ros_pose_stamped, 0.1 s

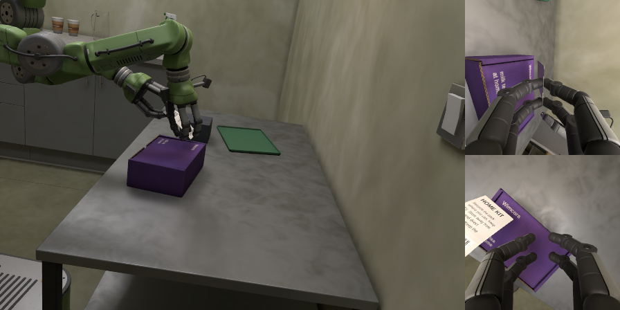R 621 -21 158, 20 16 -97, 64 -77 0, 20, tips 18 -19 146, 18 18 147, -18 18 146, -18 -18 146. L 537 99 175, 88 -3 -47, 47 -2 88, 0, tips 18 6 146, 18 -4 145, -18 -5 145, -18 6 146. Base. Camera 821 -1088 496, -6 94 -34, 98 11 15
right_pose: {position: {x: 0.6211, y: -0.0206, z: 0.1576}, orientation: {x: -0.932, y: -0.338, z: -0.122, w: 0.043}}
right_gripper: {position: 0.0201}
right_thumb: {thumb_x: 0.0181, thumb_y: -0.0185, thumb_z: 0.1464}
right_index: {index_x: 0.0184, index_y: 0.0176, index_z: 0.1466}
right_middle: {middle_x: -0.0184, middle_y: 0.0179, middle_z: 0.1463}
right_ring: {ring_x: -0.0184, ring_y: -0.0176, ring_z: 0.1463}
left_pose: {position: {x: 0.5373, y: 0.0992, z: 0.1747}, orientation: {x: 0.618, y: 0.594, z: 0.358, w: 0.370}}
left_gripper: {position: 0.0000}
left_thumb: {thumb_x: 0.0183, thumb_y: 0.0064, thumb_z: 0.1456}
left_index: {index_x: 0.0184, index_y: -0.0043, index_z: 0.1449}
left_middle: {middle_x: -0.0184, middle_y: -0.0046, middle_z: 0.1448}
left_ring: {ring_x: -0.0184, ring_y: 0.0063, ring_z: 0.1456}
base: {forward: 0.0000, left: 0.0000, turn_left: 0.000}

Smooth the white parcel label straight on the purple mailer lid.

right_pose: {position: {x: 0.6287, y: -0.0271, z: 0.1566}, orientation: {x: -0.917, y: -0.372, z: -0.133, w: 0.050}}
right_gripper: {position: 0.0206}
right_thumb: {thumb_x: 0.0181, thumb_y: -0.0184, thumb_z: 0.1463}
right_index: {index_x: 0.0184, index_y: 0.0182, index_z: 0.1462}
right_middle: {middle_x: -0.0184, middle_y: 0.0182, middle_z: 0.1464}
right_ring: {ring_x: -0.0184, ring_y: -0.0185, ring_z: 0.1464}
left_pose: {position: {x: 0.5422, y: 0.0501, z: 0.1684}, orientation: {x: 0.621, y: 0.591, z: 0.355, w: 0.372}}
left_thumb: {thumb_x: 0.0183, thumb_y: -0.0093, thumb_z: 0.1375}
left_index: {index_x: 0.0184, index_y: 0.0137, index_z: 0.1349}
left_middle: {middle_x: -0.0184, middle_y: 0.0134, middle_z: 0.1348}
left_ring: {ring_x: -0.0184, ring_y: -0.0167, ring_z: 0.1325}
